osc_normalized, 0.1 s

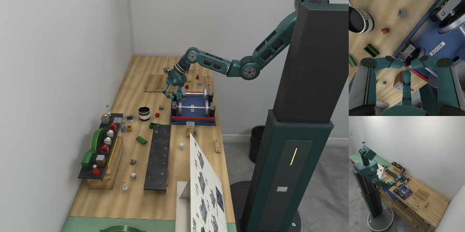R 120 520 119, 1 1 -100, 17 -98 -1, 19, tips 0 -18 137, 16 9 137, -15 9 136. Base. Camera -1067 490 854, 81 3 -58, 4 -100 1

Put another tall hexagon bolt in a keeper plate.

[0.124, -0.087, 0.000, 0.001, 0.006, -0.014, 0.74, 0.000, 0.000, 0.000, 0.000, 0.000, 0.000, 0.000, 0.000, 0.000, 0.000, 0.000, 0.000]
